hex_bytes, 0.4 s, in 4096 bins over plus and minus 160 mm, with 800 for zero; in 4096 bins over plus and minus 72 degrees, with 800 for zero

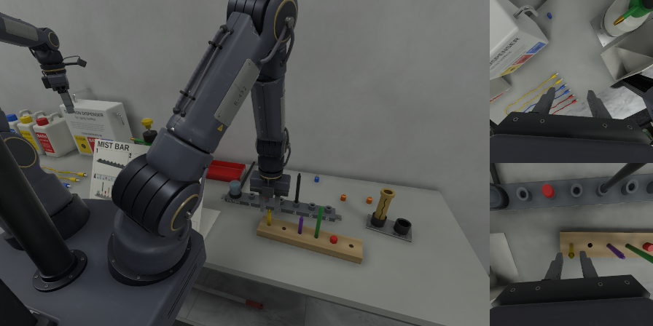R 62 516 572, 0 100 -1, 96 0 -27, 32. L -653 277 877, 0 100 0, 54 -1 -84, 63. Base. Camera 613, -1 52 85, 100 3 0

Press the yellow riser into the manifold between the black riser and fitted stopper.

80080A8A9800800800B468008008008008008006D8800800800
